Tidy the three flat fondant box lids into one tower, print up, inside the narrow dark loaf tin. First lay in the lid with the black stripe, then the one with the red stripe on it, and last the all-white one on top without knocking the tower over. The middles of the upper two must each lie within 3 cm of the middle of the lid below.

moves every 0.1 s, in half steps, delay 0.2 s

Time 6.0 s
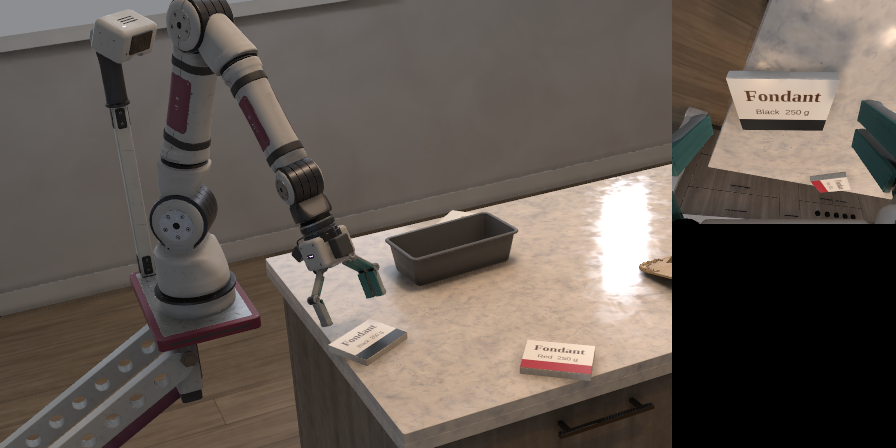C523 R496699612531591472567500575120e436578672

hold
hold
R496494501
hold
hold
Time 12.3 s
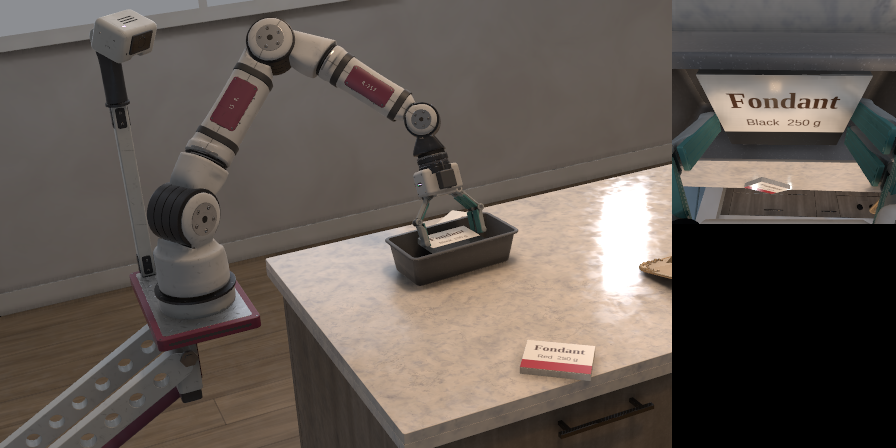C523 R548703680517590461591501541110e464605729

R497518499
R500506500
hold
hold
R497496499
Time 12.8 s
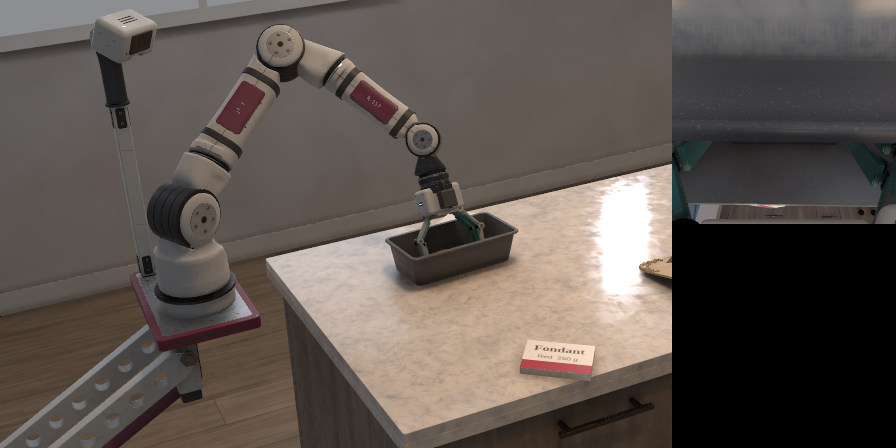C523 R548710680517591461591501541110e466608730

R497496499500502500510
hold
hold
hold
R499494498
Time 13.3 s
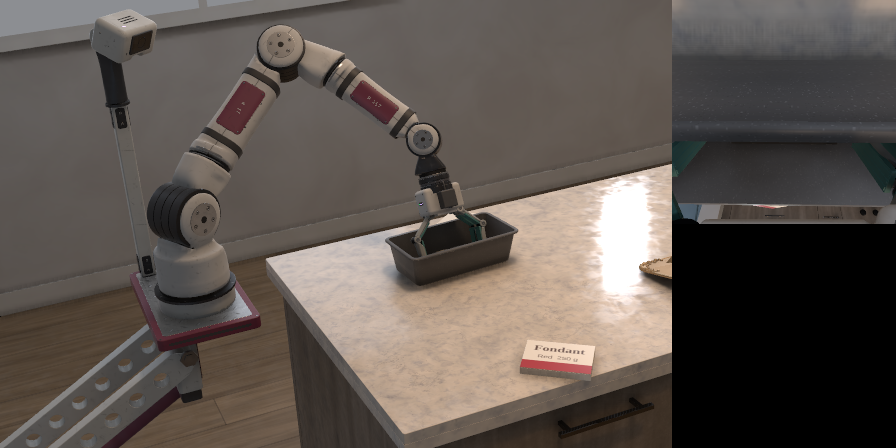C523 R548710680517591461591501541120e467608730

R497472499
R499444496
R502424485
R504422465502504499500
R510440436503510497500
R515464412505516494500
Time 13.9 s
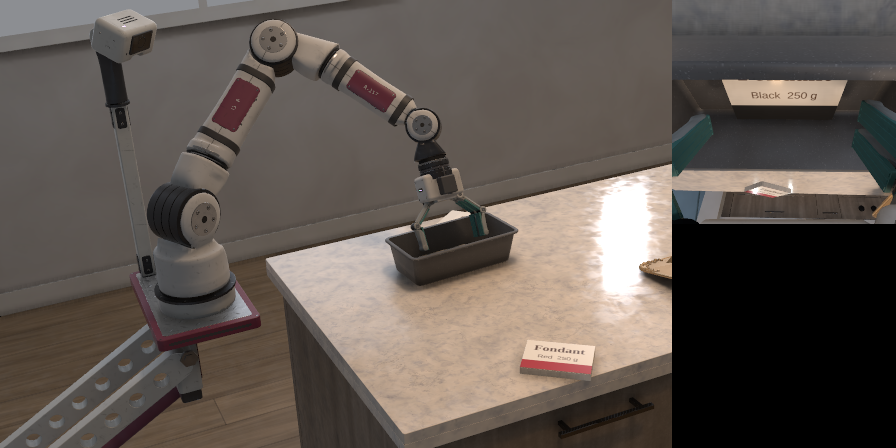C523 R548698678517591461591500541120e462602726

R518482402507520489500
R517492400510520484500
R517498400512520484500
R517498399512522484500
R517498400508522487500e540512446
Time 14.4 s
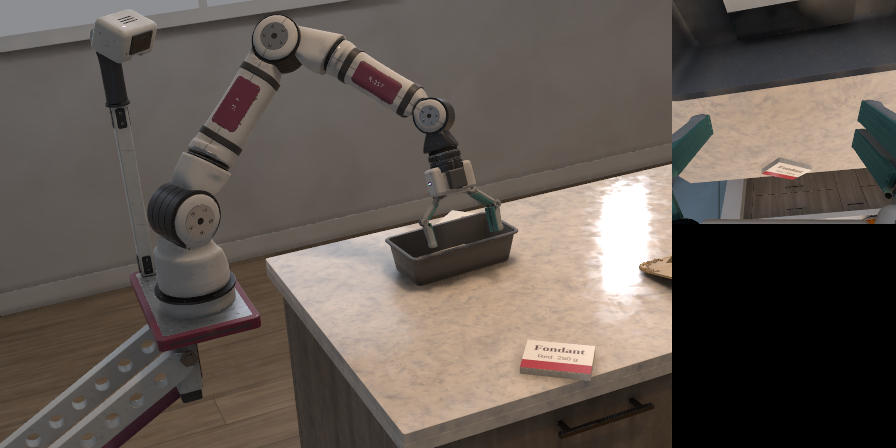C523 R553691657518592464596491527120e468600715

R517500399508524491500e547522448
R517502400504524501500
R517500399502526508500
R516502403498528513500
R514502404495528516500
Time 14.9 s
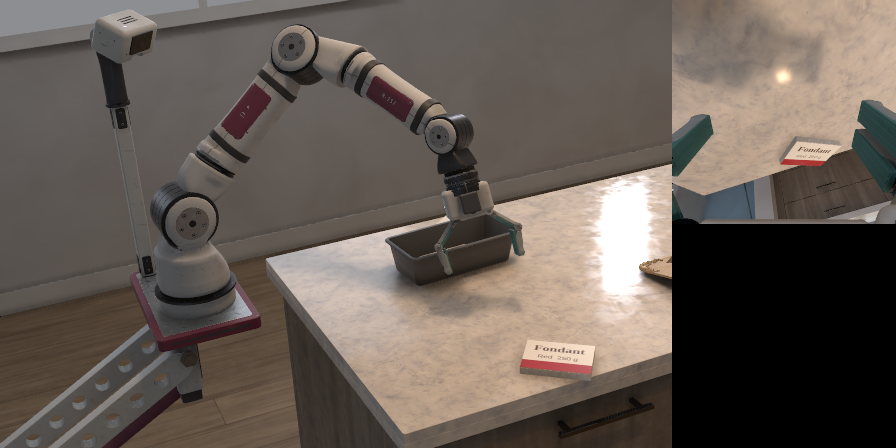C523 R558692626516593467599483502120e484607696

R514506404491528518500
R512508402490528516500
R512516404493526513500
R509522409494522508500
R506528433495512504500
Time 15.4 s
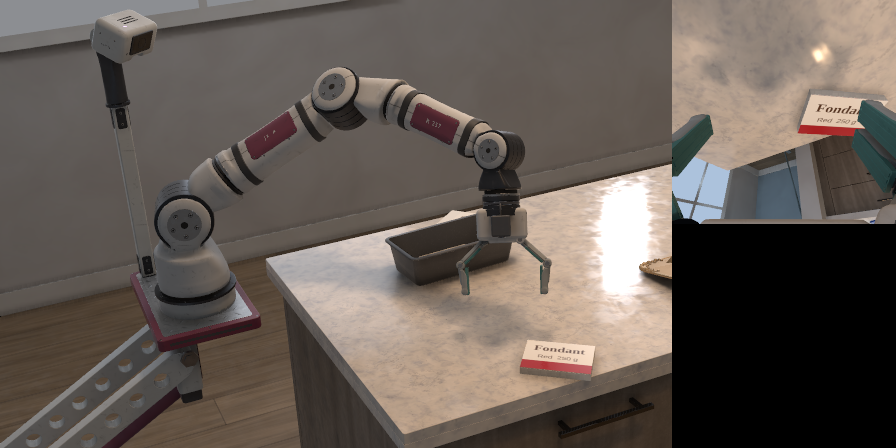C523 R562695599492592461597498475120e501629677

R502524460497504499500
R500512481
R498500494
hold
hold
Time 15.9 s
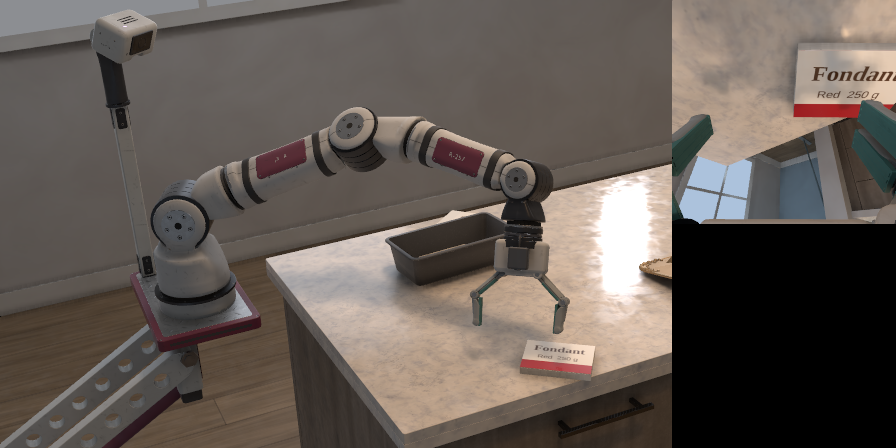C523 R564701586486591460594500467120e504638667

hold
R498496501
R497496503
hold
R499494503
hold
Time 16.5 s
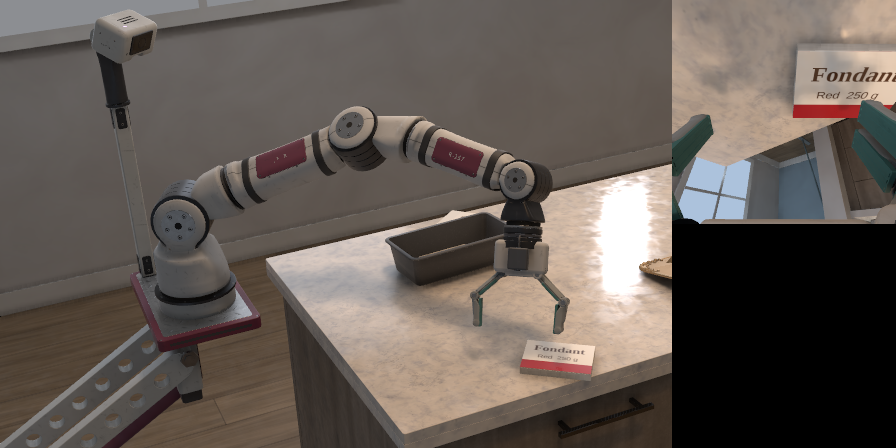C523 R564701586487591460594499467120e504637668

hold
hold
R495512489
R492526480501502502500
R491534478
R493530483
